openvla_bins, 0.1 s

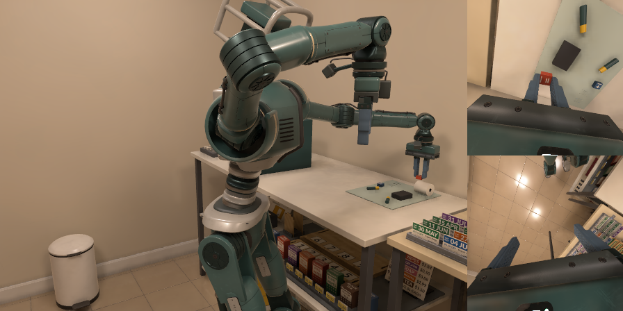R 283 -48 845, 2 97 24, 35 -23 91, 110. L 728 74 1524, 3 97 24, -62 -17 77, 22. Base. Camera 562, -2 -97 -24

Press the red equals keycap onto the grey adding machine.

128 128 128 128 128 128 255 120 109 128 128 148 133 28 128 128 128
